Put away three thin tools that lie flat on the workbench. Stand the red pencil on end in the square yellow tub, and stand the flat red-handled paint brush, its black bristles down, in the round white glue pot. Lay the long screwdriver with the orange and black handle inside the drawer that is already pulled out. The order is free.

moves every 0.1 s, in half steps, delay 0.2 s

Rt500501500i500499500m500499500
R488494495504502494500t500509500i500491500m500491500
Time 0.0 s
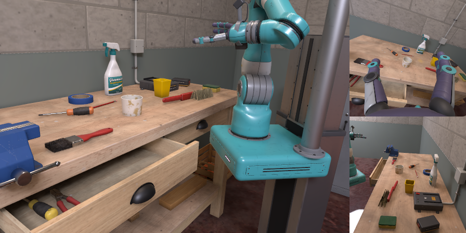C517 R524501457417507556551469580106t500437622i510562623m490562623e569470485

R469488488509506487500t500512500i500488500m500488500
R445486483511508479500t500511500i500489500m500489500
R425486479512508471500t500509499i500490499m500490499
R405492484506506464500t500507499i500490499m500490499
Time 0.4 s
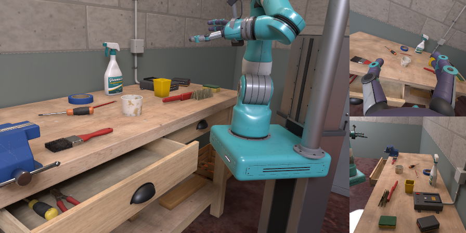C517 R519500455420510559552462577092t500446623i510553624m490553624e570470483

R388498491500504460500t500506500i500489500m500489500
R382506503492498459500t500506500i500488500m500488500
R379514513486494461500t500507500i500488500m500488500
R382522525482490463500t500507500i500495500m500495500
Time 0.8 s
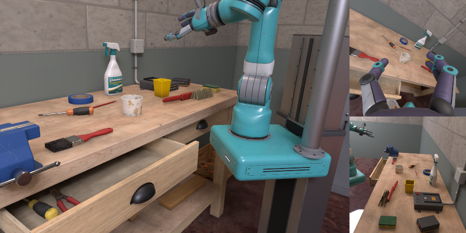C517 R498499452429529563543446573072t500454622i510541623m490541623e569470475

R386528535478488463500t500508500i500495500m500495500
R391536545476484464500t500508500
R397546554476482466500t500501500i500496500m500496500
R404554558476480472500t500513498i500486498m500486498
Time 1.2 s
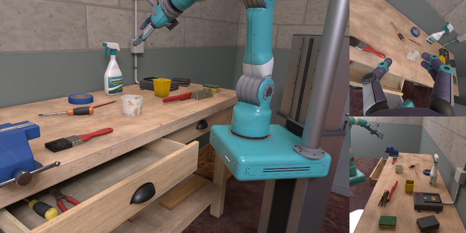C517 R472505458438558553522448582056t500463622i510533623m490533623e561471468

R410558561475478476500t500504500i500497500m500497500
R416562565477478483500t500516497i500491498m500491498
R420566569477478491500t500498501i500506501m500506501
R424568569476480497500
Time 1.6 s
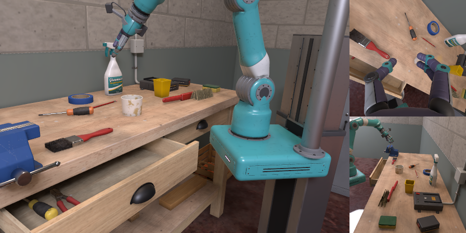C517 R452517471446578533499461592039t500471622i510525623m490525623e548473468

R427572572476482499500t500493501i500507501m500507501
R431576572476482503500
R433580572476482507500
R440582566477484511500t500499500
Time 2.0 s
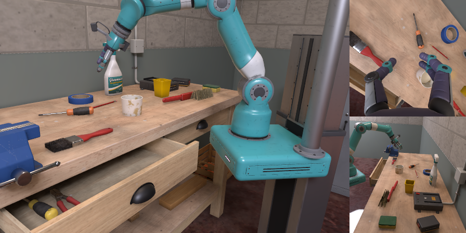C517 R436533485446584510485478596046t500470622i510529623m490529623e533479475

R444584561477486511500
R451580553481488511500
R457574547485490513500
R463566540487492513500
